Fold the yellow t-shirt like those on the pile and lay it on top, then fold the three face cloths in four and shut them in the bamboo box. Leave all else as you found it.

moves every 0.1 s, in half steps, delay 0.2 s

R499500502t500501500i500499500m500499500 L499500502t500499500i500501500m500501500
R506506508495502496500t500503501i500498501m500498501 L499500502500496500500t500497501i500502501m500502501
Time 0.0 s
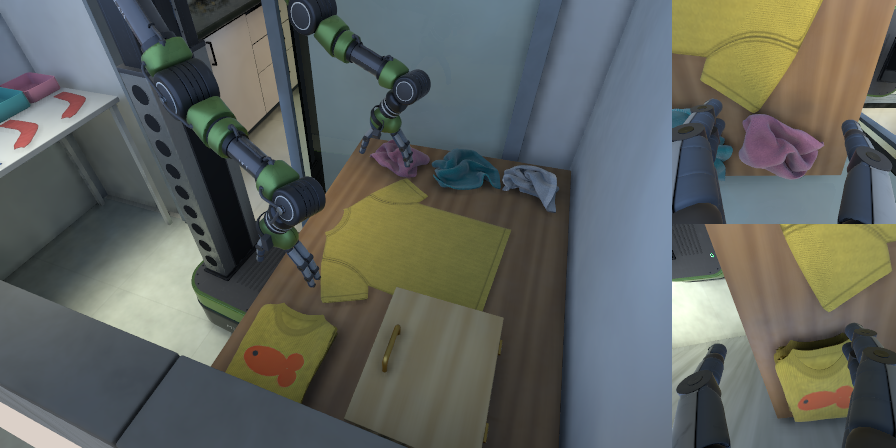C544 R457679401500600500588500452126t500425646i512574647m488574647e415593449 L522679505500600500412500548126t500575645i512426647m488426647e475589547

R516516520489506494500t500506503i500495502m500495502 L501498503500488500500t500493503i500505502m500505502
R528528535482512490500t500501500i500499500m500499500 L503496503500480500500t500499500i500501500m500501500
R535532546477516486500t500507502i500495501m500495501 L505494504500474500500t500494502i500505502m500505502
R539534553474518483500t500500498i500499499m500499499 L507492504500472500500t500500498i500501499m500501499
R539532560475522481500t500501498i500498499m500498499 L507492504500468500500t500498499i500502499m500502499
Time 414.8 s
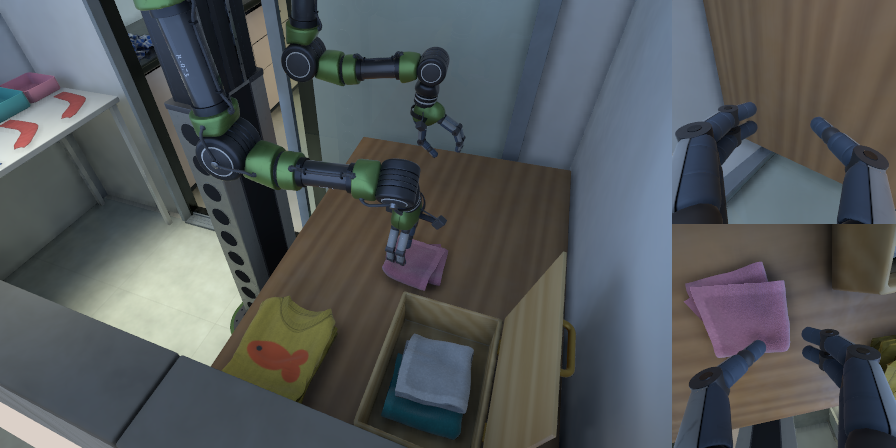C544 R525678411495600492453491412041t500470646i512529647m488529647e437614425 L563670495546585474425553541059t500539646i512462647m488463647e468613528

R527520545t500497500i500502500m500502500
R526520541505500497500
R525520540t500498500i500503500m500503500
R522522535505500497500i500502500m500502500
R519522532t500497500i500503500m500503500
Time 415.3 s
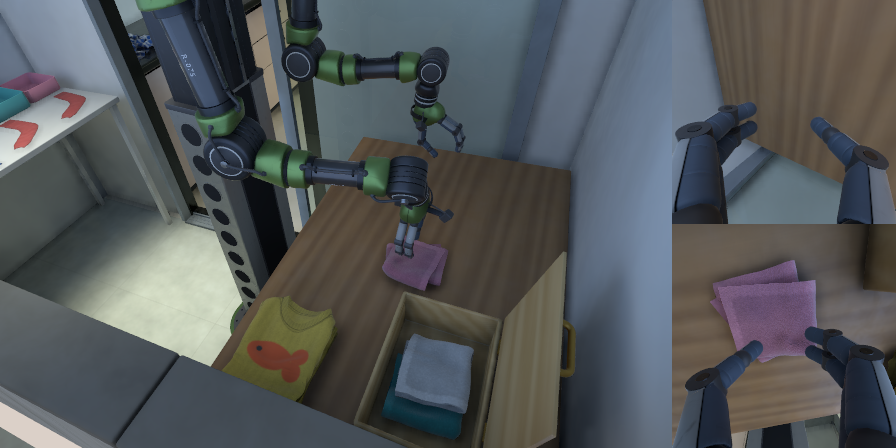C544 R531682419496600495453494412047t500467646i512531647m488532647e441614424 L563670495546585474425553541059t500539646i512462647m488463647e468613528

R516522527506500496500
R513522523t500497500i500503500m500503500
R511524518505500497500m500502500
R508524513503500497500
R505526510
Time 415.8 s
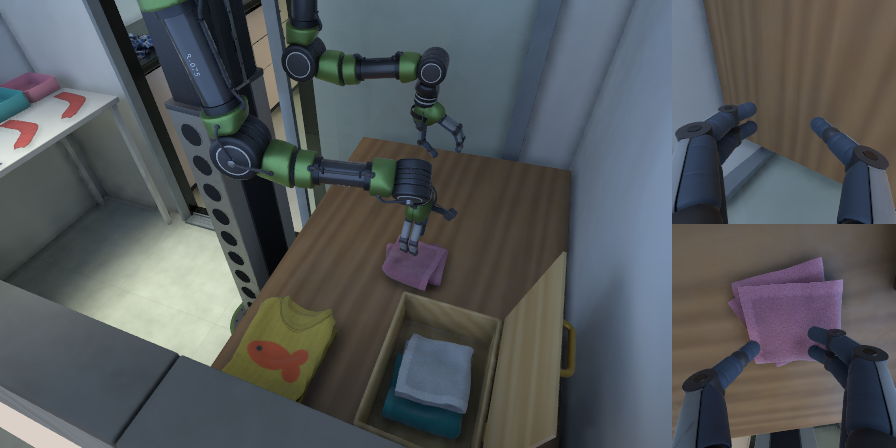C544 R534686424498600497453497412054t500464646i512535647m488535646e443613424 L563670495546585474425553541059t500539646i512462647m488463647e468613528

R502526507
R502526507
R501528504
R501528504
R501530503
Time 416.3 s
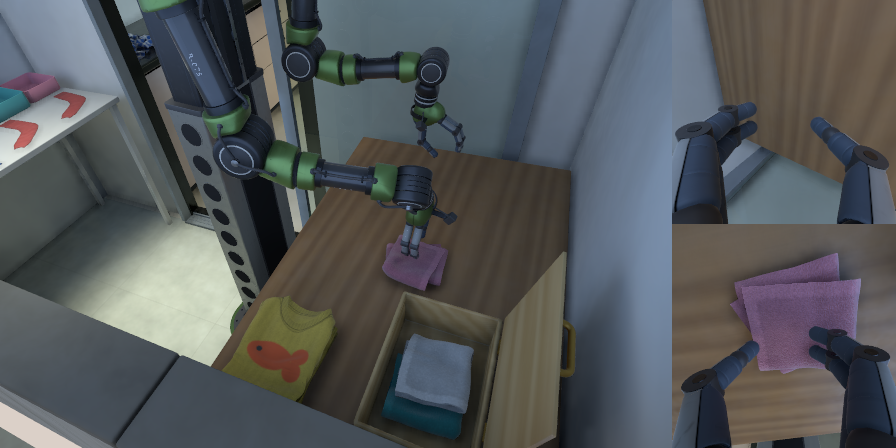C544 R535691426499600498453498412055t500463646i512535647m488535646e445613424 L563670495546585474425553541059t500539646i512462647m488463647e468613528

R501530503
R499530502
hold
R497514501
hold
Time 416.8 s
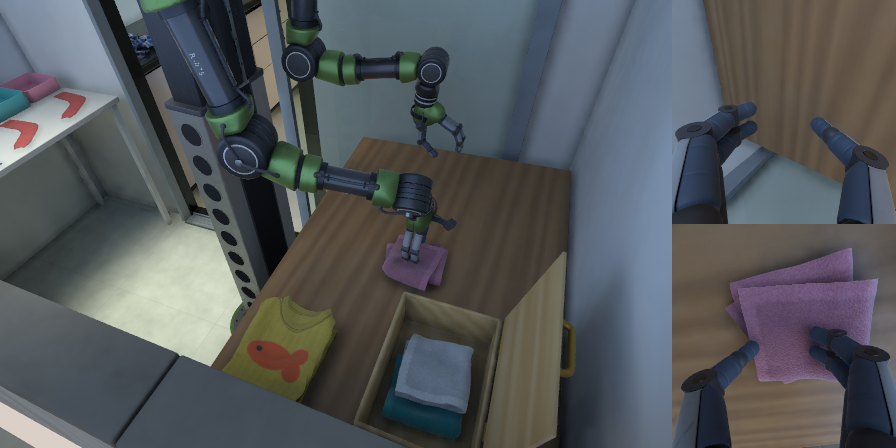C544 R535696426499600498453498412055t500463646i512535647m488535646e447613424 L563670495546585474425553541059t500539646i512462647m488463647e468613528

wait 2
Rt500501500
Rt500505499i500496500m500497500
Rt500510498i500493499m500493499
Rt500512498i500490499m500490499
Rt500511498i500490499m500490499
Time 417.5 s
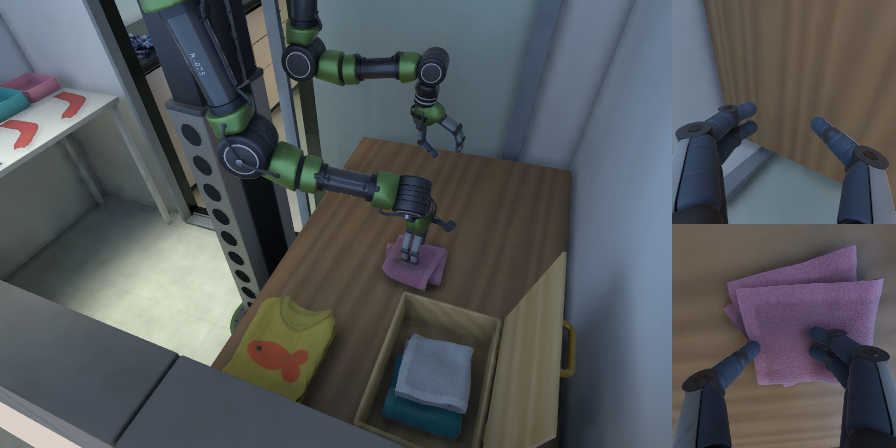C544 R535697426499600498453498412048t500468645i512533646m488533646e447613424 L563670495546585474425553541059t500539646i512462647m488463647e468613528

hold
hold
Rt500499501i500499500m500499500
Rt500495502i500502501m500502501
Rt500493502i500504501m500504501
Rt500494501i500504501m500504501
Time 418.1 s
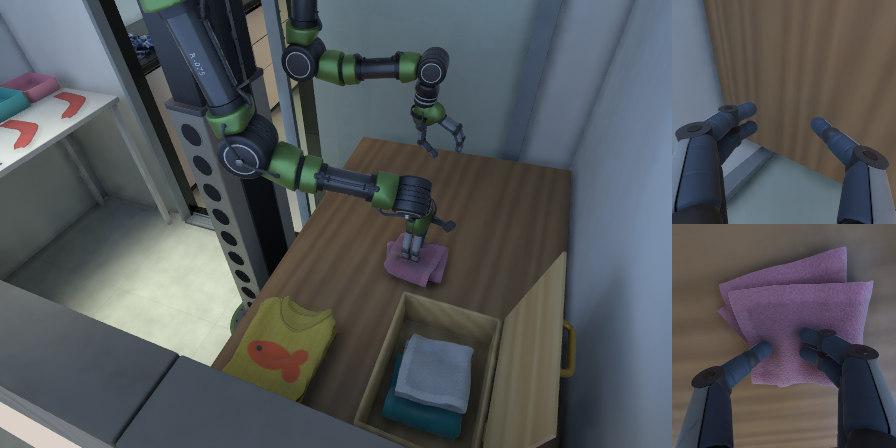C544 R535697426499600498453498412030t500477644i512525646m488524646e447613424 L563670495546585474425553541059t500539646i512462647m488463647e468613528

Ri500504501m500504501
Rt500501500i500501500m500501500
Rt500505499i500496499m500497499
Rt500508499i500493499m500494499
Rt500508498i500493499m500494499
